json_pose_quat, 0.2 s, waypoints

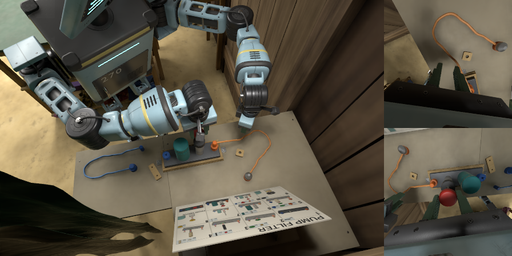R 535 49 208, 1 0 -100, -39 -92 0, 40. L 599 237 114, 0 1 -100, 46 -89 -1, 28. Base. Camera 813 -169 889, -40 27 -87, 65 76 -6
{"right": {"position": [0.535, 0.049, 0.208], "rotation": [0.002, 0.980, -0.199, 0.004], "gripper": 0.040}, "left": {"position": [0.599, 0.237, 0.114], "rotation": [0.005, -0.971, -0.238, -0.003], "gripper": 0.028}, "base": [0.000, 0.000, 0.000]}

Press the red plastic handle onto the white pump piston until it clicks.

{"right": {"position": [0.534, 0.049, 0.205], "rotation": [0.001, 0.980, -0.200, 0.005], "gripper": 0.032}}
